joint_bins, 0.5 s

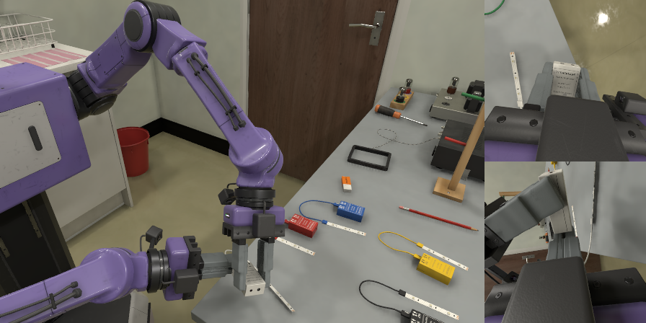R joints 69 23 95 92 17 22 -57, 598 129 76, 57 78 -26, 3 -33 -94, 3. L joints 133 6 13 79 35 -44 -35, 651 109 92, 30 -48 -82, -57 -78 26, 34. Torso joints 596. Camera 840 -197 558, -47 69 -54, 82 57 1

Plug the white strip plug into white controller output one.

123 126 131 132 119 135 129 0 128 128 128 128 128 128 128 0 128
